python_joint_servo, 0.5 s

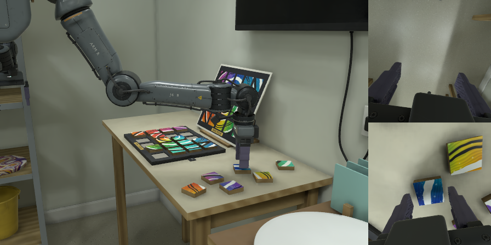R joints -10 21 116 67 -5 -91 6, -168 -728 837, 0 0 -100, -91 41 0, 62. L joints 27 -12 -48 81 35 -112 14, 457 -78 967, 0 0 -100, 0 -100 0, 94. Torso joints 610. Base. Camera -1032 -129 1246, 88 -40 -26, -42 -91 -1
right.servo_j([-0.176, 0.374, 2.028, 1.166, -0.095, -1.581, 0.098])
right.gripper.move(0.062)
left.servo_j([0.470, -0.207, -0.831, 1.415, 0.614, -1.947, 0.250])
left.gripper.move(0.094)
torso.move(0.610)
base.move(0.000, 0.000, 0.000)

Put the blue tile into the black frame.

right.servo_j([-0.182, 0.380, 2.023, 1.100, -0.085, -1.523, 0.103])
right.gripper.move(0.043)
